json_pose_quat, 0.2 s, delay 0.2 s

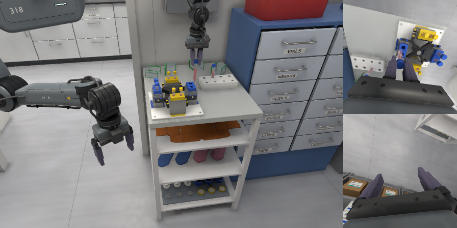R 463 14 132, 0 0 -100, 0 100 0, 94. L 265 539 231, 0 0 -100, -50 -87 0, 21. Base. Camera 1000 -174 679, -64 49 -59, 62 79 -1
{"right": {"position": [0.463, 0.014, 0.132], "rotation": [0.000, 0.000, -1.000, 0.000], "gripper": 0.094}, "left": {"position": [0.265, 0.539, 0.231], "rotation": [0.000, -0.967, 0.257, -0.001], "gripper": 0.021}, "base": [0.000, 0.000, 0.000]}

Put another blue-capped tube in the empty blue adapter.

{"left": {"position": [0.263, 0.525, 0.220], "rotation": [-0.001, -0.966, 0.257, -0.001], "gripper": 0.000}}
